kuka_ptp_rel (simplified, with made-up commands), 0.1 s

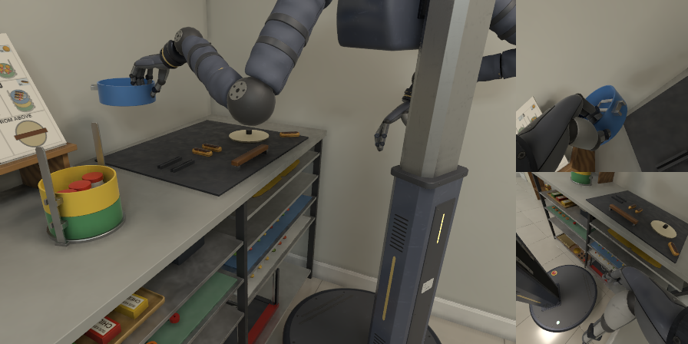R joints -52 30 1 130 49 -63 -34, 119 -201 879, -38 7 -92, 63 74 -21, 96, tips 15 -12 123, 21 106 124, 4 106 125, -13 107 122, -28 104 102. L joints -12 35 17 119 9 -58 32, 488 475 1057, 35 17 -92, -83 -40 -39, 0, tips 16 -37 124, 22 -53 126, 4 -50 124, -13 -51 122, -28 -61 109. Torso joints 868. Base. Camera -576 800 1253, 77 -51 -39, -55 -84 0

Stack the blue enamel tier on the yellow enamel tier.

L: PTP_REL {A1 -0.35, A2 -1.68, A3 1.57, A4 1.36, A5 -3.25, A6 -2.85, A7 1.68}
